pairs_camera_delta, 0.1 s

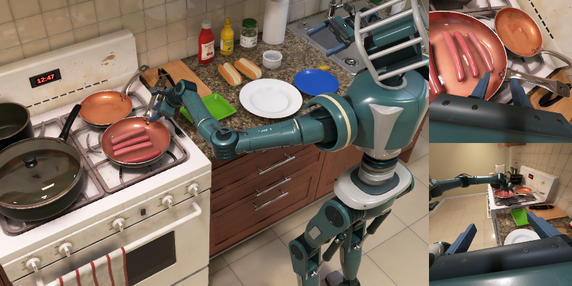R 392 -370 1844, -87 49 -7, -45 -73 52, 110. L -227 -111 1869, -62 36 70, 16 -81 56, 44. Camera 2272, 2 -72 -69

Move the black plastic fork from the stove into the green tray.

R: position x=+0 y=+0 z=+0 | L: position x=+18 y=-5 z=+5 rotation rx=-4.0 ry=+5.1 rz=+6.1
